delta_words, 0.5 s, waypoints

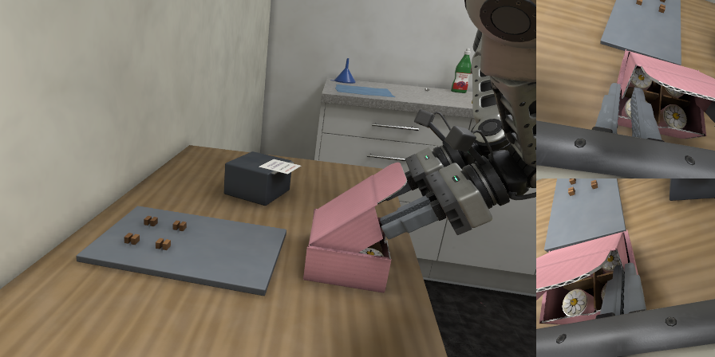R 206 275 686, -80 59 14, 19 2 98, 1. L 198 265 556, -80 59 13, 14 -3 99, 15. Base. Camera 374, 3 35 94, 100 -7 0

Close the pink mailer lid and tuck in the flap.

R right 0 tipaway 0 open 1 L left 21 up 15 near 33 cw 10 tipright 10 open 15
